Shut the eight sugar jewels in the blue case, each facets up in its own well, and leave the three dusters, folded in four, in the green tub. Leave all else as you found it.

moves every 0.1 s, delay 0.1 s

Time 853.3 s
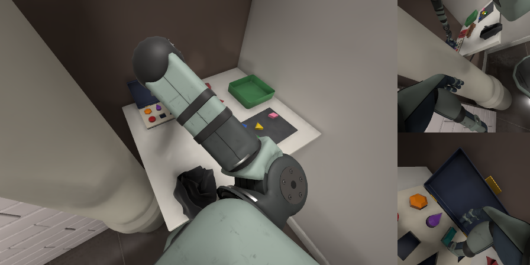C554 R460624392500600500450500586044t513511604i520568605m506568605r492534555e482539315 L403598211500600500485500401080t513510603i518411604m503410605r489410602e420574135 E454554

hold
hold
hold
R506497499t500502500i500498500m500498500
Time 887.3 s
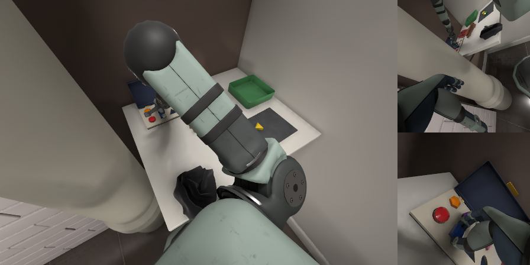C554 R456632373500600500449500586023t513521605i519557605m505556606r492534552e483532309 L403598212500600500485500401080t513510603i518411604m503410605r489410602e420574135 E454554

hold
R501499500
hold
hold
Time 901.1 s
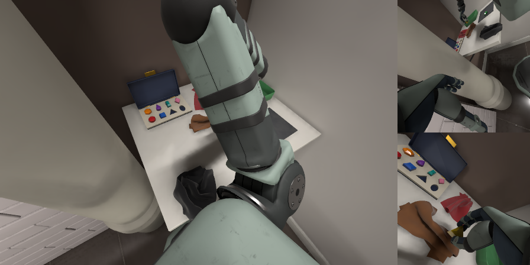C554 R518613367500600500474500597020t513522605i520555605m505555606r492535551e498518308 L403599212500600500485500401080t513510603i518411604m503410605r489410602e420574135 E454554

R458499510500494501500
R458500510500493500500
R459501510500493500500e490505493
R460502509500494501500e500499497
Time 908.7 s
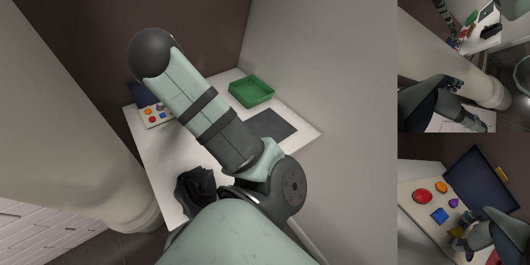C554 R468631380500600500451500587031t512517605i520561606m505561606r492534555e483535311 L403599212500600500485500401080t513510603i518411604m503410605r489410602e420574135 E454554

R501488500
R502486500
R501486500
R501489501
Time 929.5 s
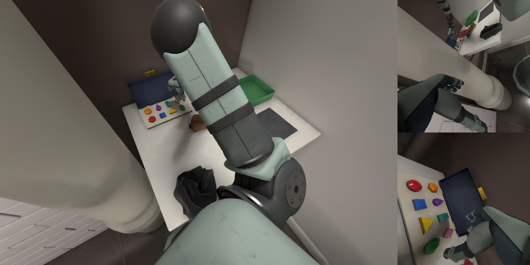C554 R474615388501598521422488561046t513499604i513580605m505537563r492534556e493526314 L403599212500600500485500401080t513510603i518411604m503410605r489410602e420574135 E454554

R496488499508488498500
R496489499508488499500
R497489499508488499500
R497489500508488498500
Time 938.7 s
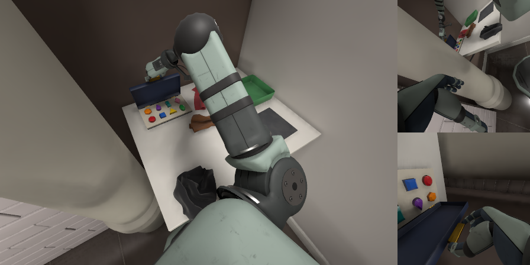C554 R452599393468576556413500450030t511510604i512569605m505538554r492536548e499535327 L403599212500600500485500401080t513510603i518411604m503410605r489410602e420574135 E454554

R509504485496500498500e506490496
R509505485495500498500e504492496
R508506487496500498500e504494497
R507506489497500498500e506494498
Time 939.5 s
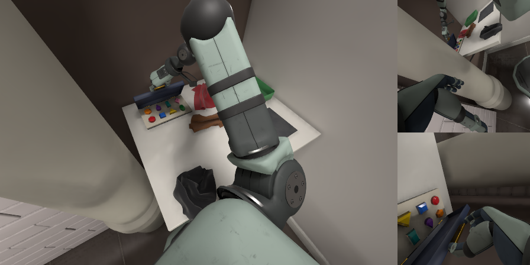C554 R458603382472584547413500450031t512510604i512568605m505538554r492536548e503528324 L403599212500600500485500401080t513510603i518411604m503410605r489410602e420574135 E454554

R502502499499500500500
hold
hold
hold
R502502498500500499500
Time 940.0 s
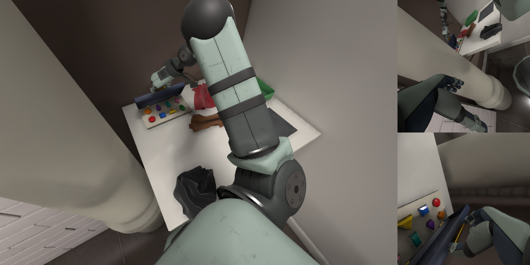C554 R459603381473584546413500450031t512510604i512568605m505538554r492536548e503527324 L403599212500600500485500401080t513510603i518411604m503410605r489410602e420574135 E454554

R503503496499500499500
R504504494498500499500
R505505493497500499500
R505507492497500499500
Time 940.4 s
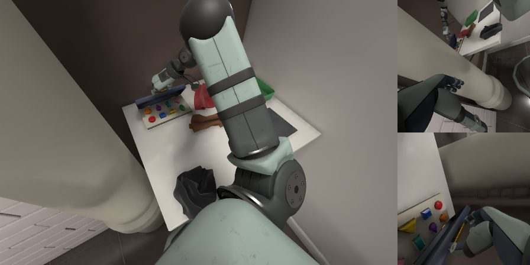C554 R460605379474586544414500450031t512510604i512568605m505538554r492536548e503527323 L403599212500600500485500401080t513510603i518411604m503410605r489410602e420574135 E454554

R506510491497500498500
R507511490496500498500
R507512490496500498500
R506513491496500497500
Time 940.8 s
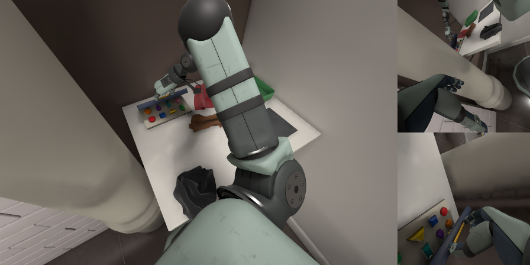C554 R463609375476589540413499450031t512510604i512568605m505538554r492536548e502527323 L403599212500600500485500401080t513510603i518411604m503410605r489410602e420574135 E454554

R506514492496500497500
R505514493496500498500
R505514493496500498500
R504514495496500498500
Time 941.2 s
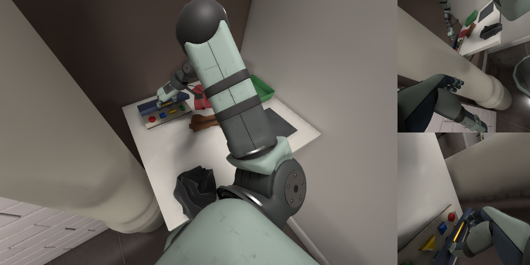C554 R465615371480592534413500450031t513510604i512568605m505538554r492536548e501529324 L403599212500600500485500401080t513510603i518411604m503410605r489410602e420574135 E454554

R503513496497500498500
R503512496497500499500
R503511497497500499500
R502510498497500499500
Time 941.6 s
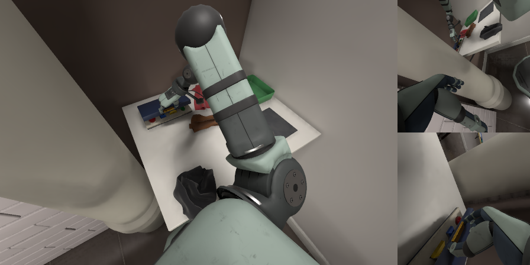C554 R467621368482594530414500450031t513510604i512568605m505538554r492536548e500531325 L403599212500600500485500401080t513510603i518411604m503410605r489410602e420574135 E454554

R502508499498500499500
R501505500499500499500
R501504500
hold
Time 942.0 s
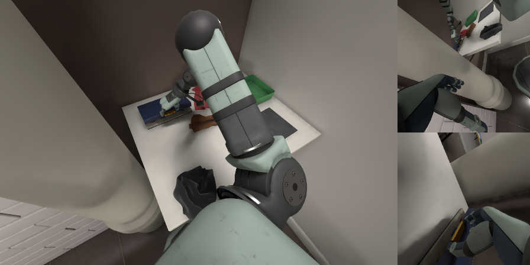C554 R467624367484595527414500450031t513510604i512568605m505538554r492536548e500534327 L403599212500600500485500401080t513510603i518411604m503410605r489410602e420574135 E454554

hold
hold
R501501501
R501502500t498508499i501494500
R501503500
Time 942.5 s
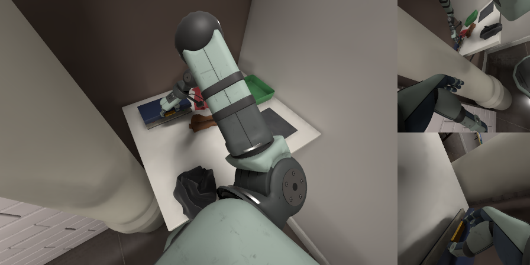C554 R467625367484595527414500450031t513510604i512568605m505538554r492536548e500534327 L403599212500600500485500401080t513510603i518411604m503410605r489410602e420574135 E454554

R501503500
R501502500
R501502500500500500500
R501502500
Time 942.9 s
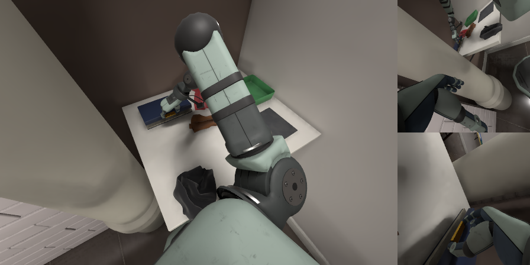C554 R467626367484595527414500450030t513510604i513568605m505538554r492536548e500535327 L403599212500600500485500401080t513510603i518411604m503410605r489410602e420574135 E454554

R500502500
R500502500
R501502500
R501502500
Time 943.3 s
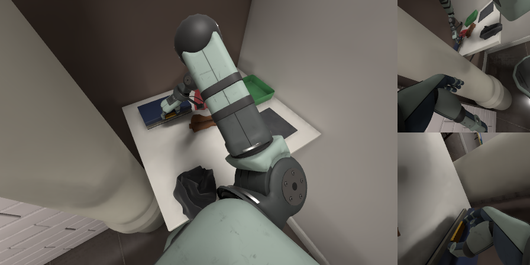C554 R467627367484595527414500450031t513510604i513568605m505538554r492536548e499535328 L403599212500600500485500401080t513510603i518411604m503410605r489410602e420574135 E454554

R501503500
R501503500
R501503500
hold
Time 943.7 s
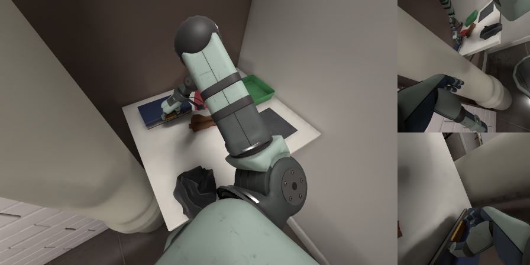C554 R468628366484595527414500450030t513510604i513568605m505538554r492536548e499536328 L403599212500600500485500401080t513510603i518411604m503410605r489410602e420574135 E454554

R500502500
R501503500
R501503500
R500502500
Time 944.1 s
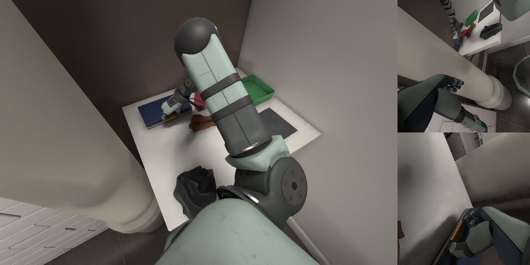C554 R468630366484595527414500450030t513510604i513568605m505538554r492536548e499537328 L403599212500600500485500401080t513510603i518411604m503410605r489410602e420574135 E454554

R500502500
R501502500
R501502501
R500503501
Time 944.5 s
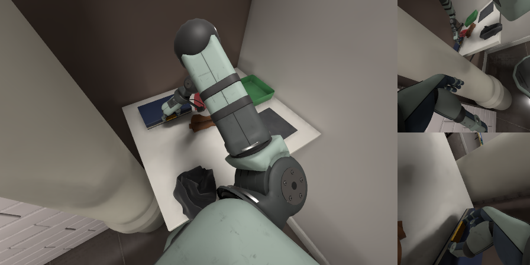C554 R468631366484595527414500450030t512510604i513568605m505538554r492536548e499537329 L403599212500600500485500401080t513510603i518411604m503410605r489410602e420574135 E454554

R501500500
R501499500
Rt500508500
hold
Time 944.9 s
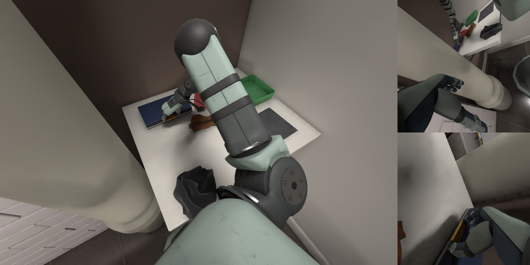C554 R468631366484595527414500450030t512510604i513568605m505538554r492536548e499537329 L403599212500600500485500401080t513510603i518411604m503410605r489410602e420574135 E454554

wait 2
Rt500506500i500494500
Rt500502500i500498500
Rt500499500i500501500
hold
Rt500499500i500501500
Ri500501500
Rt500497500i500503500
Rt500494500i500506500m500499502r500499502
Rt500493500i500507500m500499504r500499504
Rm500500505r500499505
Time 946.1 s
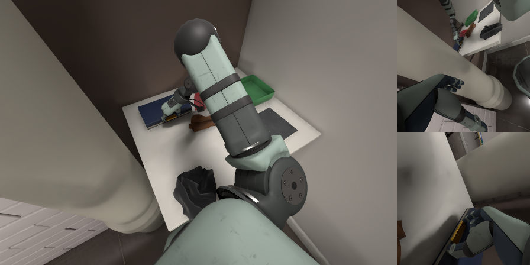C554 R468631366484595527414500450037t512506604i513573605m505538554r492535549e499537329 L403599212500600500485500401080t513510603i518411604m503410605r489410602e420574135 E454554

Rt500498500i500502500m500500505r500499504
Rm500500504r500499503
hold
Rr500500501
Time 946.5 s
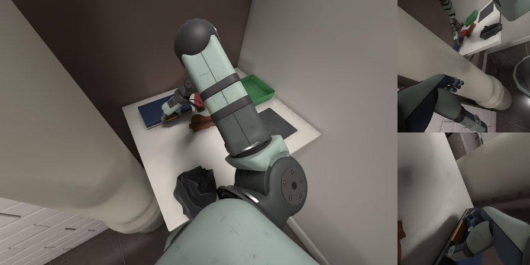C554 R468631366484595527414500450044t512501604i513578605m505537561r492534555e499537329 L403599212500600500485500401080t513510603i518411604m503410605r489410602e420574135 E454554

Rm500500501
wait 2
R502497497
R504494494
R505491491500501500500
R506490489499503500500
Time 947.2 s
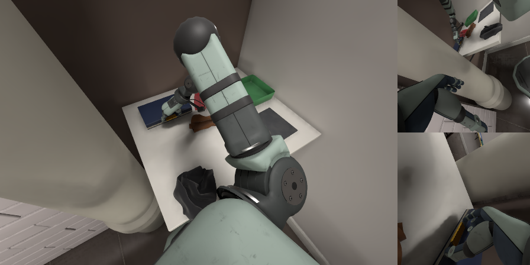C554 R468630365484595527414500450044t512501604i513578605m505537562r492534555e499536328 L403599211500600500485500401080t513510603i518411604m503410605r489410602e420574135 E454554

R507490486498505500500
R507489485497507500500
R506490485497509500500
R505493486496510500500
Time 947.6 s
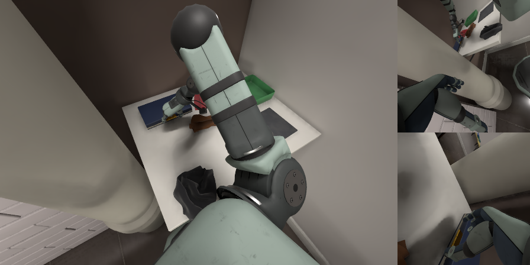C554 R471625359486596525410499456044t512501604i513578605m505537562r492534555e499530323 L403599212500600500485500401080t513510603i518411604m503410605r489410602e420574135 E454554

R505494487496511500500
R505495488496512499500
R505495487495513499500
R504495487495512500500
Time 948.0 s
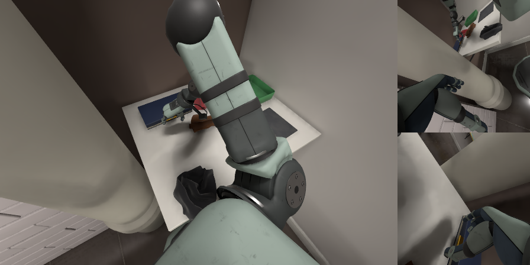C554 R473623353491597522404497472044t512501604i513578605m505537562r492534555e498525317 L403599212500600500485500401080t513510603i518411604m503410605r489410602e420574135 E454554

R504495488496512500500
R505495488496513500500
R505495487495513500500
R505495487495512500500
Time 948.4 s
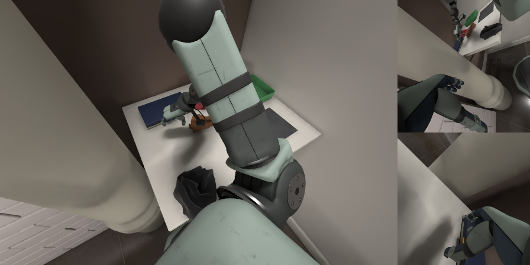C554 R474620348494598517400496492044t512501604i513578605m505537562r492534555e497521312 L403599212500600500485500401080t513510603i518411604m503410605r489410602e420574135 E454554

R504495488496512500500
R505495488496512499500
R505495487495512499500
R505495488495512500500
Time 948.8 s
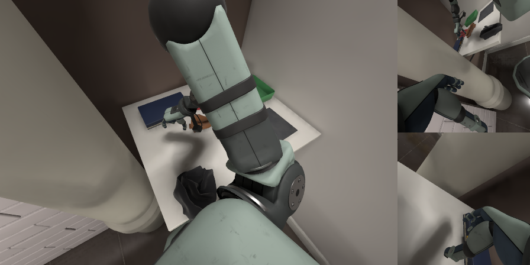C554 R476619342498599511401497511044t512501604i513578605m505537562r492534555e496518305 L403599212500600500485500401080t513510603i518411604m503410605r489410602e420574135 E454554

R505495488496512500500e493496482
R505495488496512500500
R504496489496511500500
R504496491497509500500e501494486
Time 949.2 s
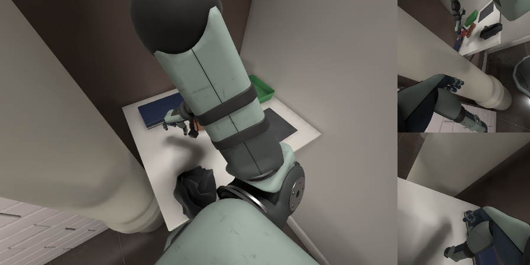C554 R478616336499600504404498529044t512501604i513578605m505537562r492534555e494515297 L403599212500600500485500401080t513510603i518411604m503410605r489410602e420574135 E454554

R503497493497506500500e505493490
R503498496498505500500e506495493
R502499498e503497496
hold
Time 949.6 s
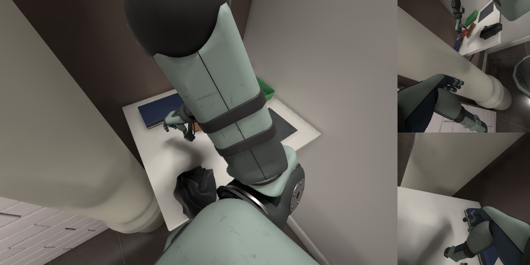C554 R478615333500600500408500540044t512501604i513578605m505537562r492534555e495513293 L403599212500600500485500401080t513510603i518411604m503410605r489410602e420574135 E454554

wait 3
R502500500
hold
hold
R502500501
Rt500499500i500501500m500500503r500500501
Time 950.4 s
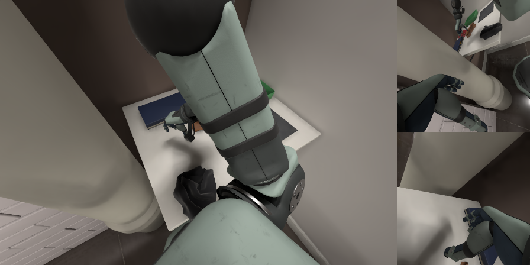C554 R479615333500600500409500540044t512501604i513578605m505537562r492534555e496513292 L403599212500600500485500401080t513510603i518411604m503410605r489410602e420574135 E454554

Rt500496500i502505500m499503517r500499510
Rt500492500i504507500m498521535r499506530
Rt500490499i504507500m498541537r498535544
Ri503506499m499547523r498550535
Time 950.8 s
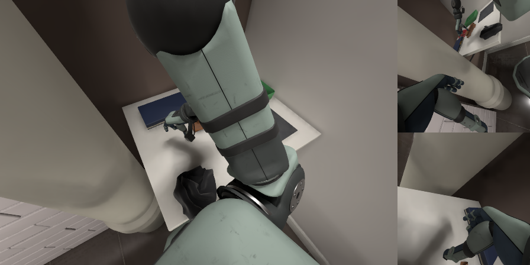C554 R479615333500600500409500540053t512496605i515583605m504541583r491532569e496513293 L403599212500600500485500401080t513510603i518411604m503410605r489410602e420574135 E454554

Rm500529507r499546515
Rm500516500r500523501
Rr500511498
hold
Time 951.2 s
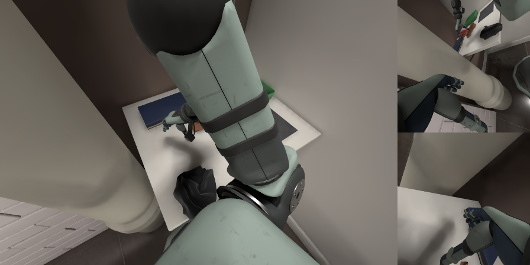C554 R479615333500600500409500540081t512490603i518589604m503586606r490585604e496513293 L403599212500600500485500401080t513510603i518411604m503410605r489410602e420574135 E454554

R501496500e499497499 L502496500e500496500
R501490500e499490499 L502489500e500490500
R502483500r500501500e499483500 L501482500e499483500
R502477500e500479498 L501477500e498479501
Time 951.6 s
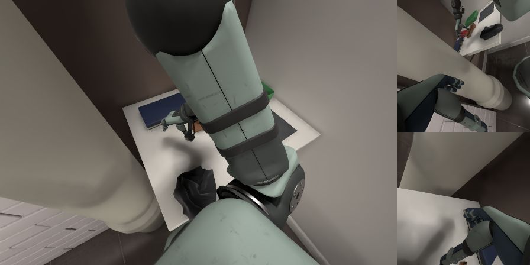C554 R479615333500600500409500540081t512490603i518589604m503590605r489589602e496513292 L403598212500600500485500401080t513510603i518411604m503410605r489410602e420574135 E454554

R501474500e501477495 L502474500e497479502
R501476500e501478496 L502475500e497479502
R501479500e500480499 L501478500e499479501
R502480500e499480500 L501480500e500480500
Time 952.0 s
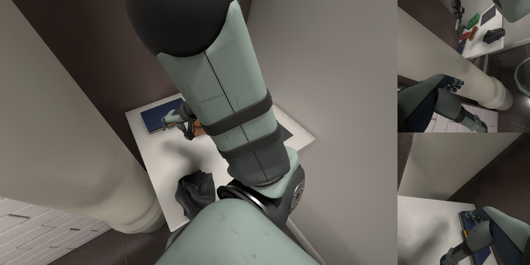C554 R479613333500600500409500541081t512489603i518589604m503590605r489590602e496512291 L403597212500600500485500401080t513510603i518411604m503410605r489410602e419573136 E454554

R502481500e499480501 L501480500e500480500
R502481500e499480501 L502480500e500480500
R501480500e499480501 L502480500e500480500
R501478500e500479499 L502478500e500479500
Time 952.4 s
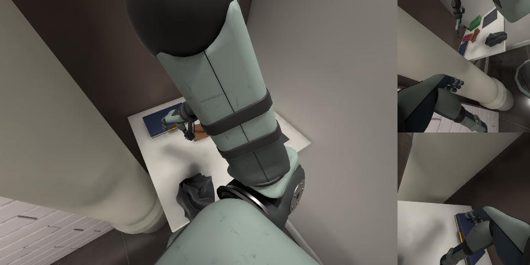C554 R479614333500600500409500540081t512489603i518589604m503590605r489590602e496512291 L403597212500600500485500401080t513510603i518411604m503410605r489410602e419573136 E454554

R502480500e499480500 L502480500e500479500
R502486500e497483505 L502485500e503481498
R501493500e497490506 L501492500e503488498
hold
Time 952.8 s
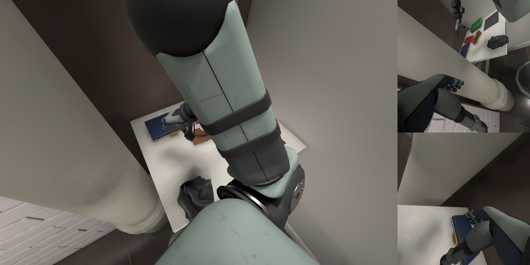C554 R479615333500600500409500540081t512489603i518589604m503590605r489590602e496512292 L403598212500600500485500401080t513510603i518411604m503410605r489410602e420573136 E454554

hold
hold
hold
hold
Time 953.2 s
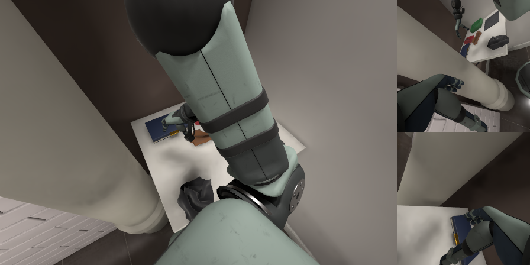C554 R479615333500600500409500540081t512489603i518589604m503590605r489590602e496513293 L403599212500600500485500401080t513510603i518411604m503410605r489410602e420574135 E454554

B498496497
B492488491
B485478484
B479468476
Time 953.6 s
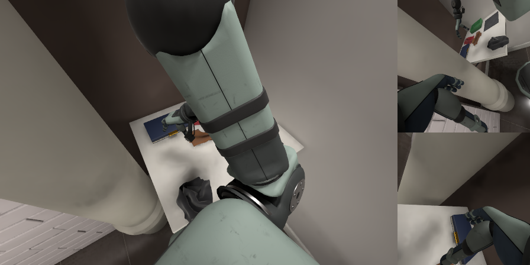C554 R479615333500600500409500540081t512489603i518589604m503590605r489590602e498513293 L404599212501600500485500401080t513510603i518411604m503410605r489410602e422574136 E454554

B473459470
B469454465
B467450462
B465449461
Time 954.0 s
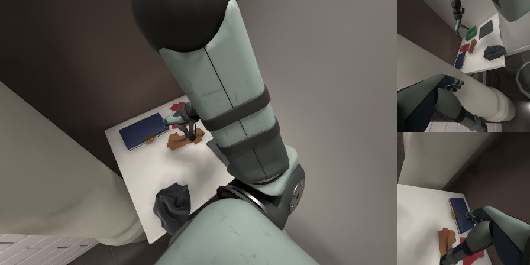C554 R479615333499600500409499541081t512489603i518589604m503590605r489590602e497512293 L404598212500600500485500401080t513510603i518411604m503410605r489410602e420574135 E454554

B465449461
B468452463
B471456467
B475463473
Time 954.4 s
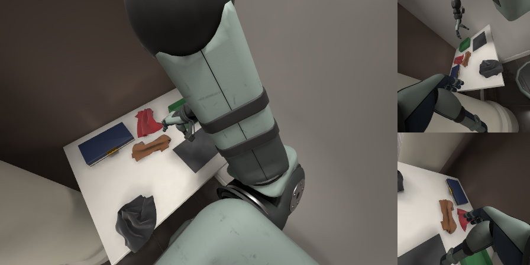C554 R478615333499600500409499540081t512489603i518589604m503590605r489590602e495513292 L403598211500600500485500401080t513510603i518411604m503410605r489410602e420574135 E454554

B481472479
B488482486
hold
hold
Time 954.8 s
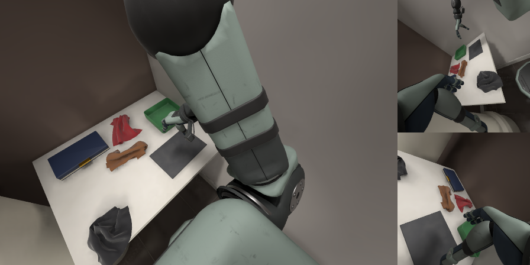C554 R478615333499600500409499540081t512489603i518589604m503590605r489590602e494513292 L402598211499600500485500401080t513510603i518411604m503410605r489410602e418574134 E454554

hold
hold
hold
hold
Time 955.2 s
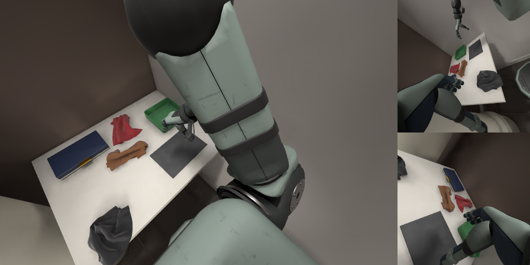C554 R479615333500600500409500540081t512489603i518589604m503590605r489590602e497513293 L403599212500600500485500401080t513510603i518411604m503410605r489410602e421574136 E454554

hold
hold
hold
hold
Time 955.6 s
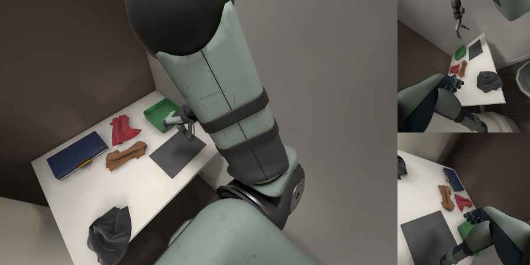C554 R478615333499600500409499540081t512489603i518589604m503590605r489590602e495513292 L403598212500600500485500401080t513510603i518411604m503410605r489410602e420574135 E454554

E501501
E515500
E542500
E576500
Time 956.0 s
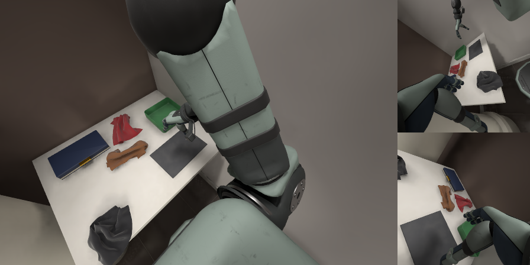C554 R480615334500600500409500542081t512489603i518589604m503590605r489590602e497513293 L403599213500600500484500401080t513510603i518411604m503410605r489410602e419574136 E455554

E606500
E625500
E629500
E616500
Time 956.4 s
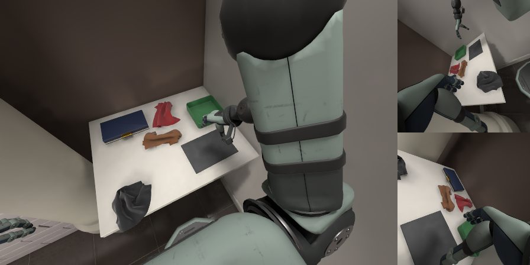C554 R520615333500600500432500574081t512489603i518589604m503590605r489590602e520513289 L403599252500600500447500415080t513510603i518411604m503410605r489410602e388574175 E478554

E590500
E555500
hold
hold
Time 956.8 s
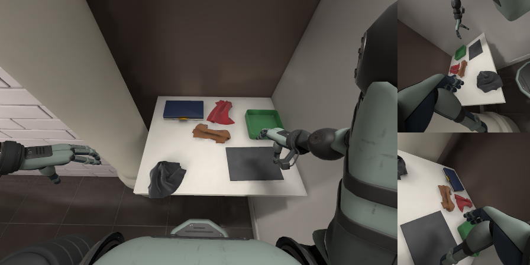C554 R561615315500600500470500595081t512489603i518589604m503590605r489590602e542513275 L420599291500600500416500446080t513510603i518411604m503410605r489410602e374574227 E503554

hold
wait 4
Rr500499500
Ri501501500m501500500r500482501
Ri502501500m502500500r501455489
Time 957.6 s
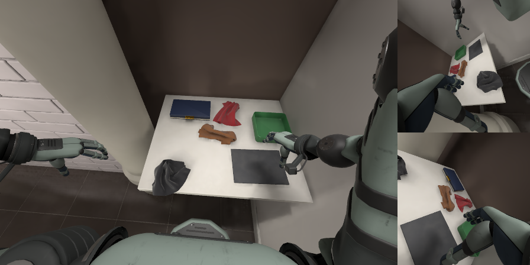C554 R563615313500600500473500596081t512489603i518589604m503590605r489590602e543513274 L422599293500600500414500449080t513510603i518411604m503410605r489410602e373574232 E505554

Rr502448463
Rr502467455
Rr501490470
Rr501499489
